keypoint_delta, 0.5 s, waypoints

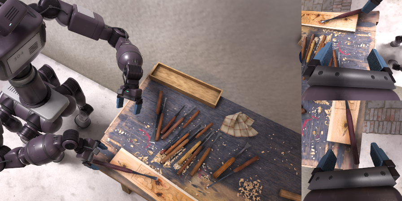R -215 1222 426, 62 76 -19, -29 -1 -96, 92. L -84 1120 633, -14 71 -68, -81 31 49, 94. Camera 1321, 2 86 52, 100 -2 0

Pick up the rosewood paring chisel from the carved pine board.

R505552492488500465514501543 L500500500
